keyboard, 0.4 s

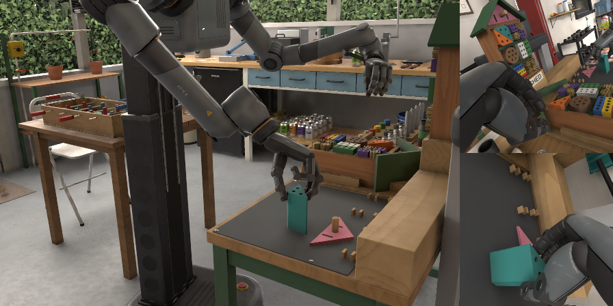R 132 362 864, 3 92 -39, 100 -1 5, 32, tips 17 19 124, 25 67 125, 6 68 125, -13 40 67. L 438 230 1365, -27 85 -46, -19 42 89, 10, tips 17 -34 123, 25 -60 124, 6 -60 125, -14 -60 121. Base. Camera 441, -1 29 96, 100 3 0

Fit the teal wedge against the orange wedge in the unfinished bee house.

R> r6 x16 thumb 0 5 -1 middle 0 1 0 ring 0 0 -4 L> x1
